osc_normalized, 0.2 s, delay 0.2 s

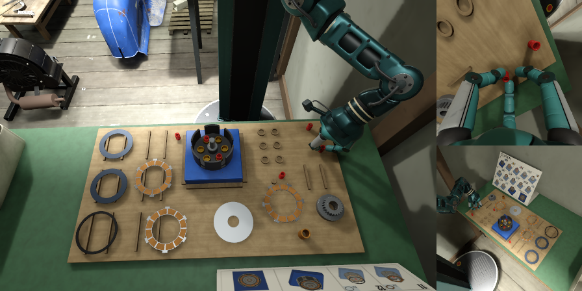R 344 291 859, -9 -2 -100, -64 77 4, 20, tips 0 -17 153, 18 11 153, -15 8 153. Base. Camera 715 92 1450, -45 -12 -89, -24 97 -1

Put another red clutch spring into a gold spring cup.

[0.000, 0.000, 0.000, 0.000, 0.000, 0.000, 0.79, 0.000, 0.008, -0.003, 0.000, 0.000, 0.000, 0.007, -0.007, 0.000, 0.000, 0.000, 0.000]
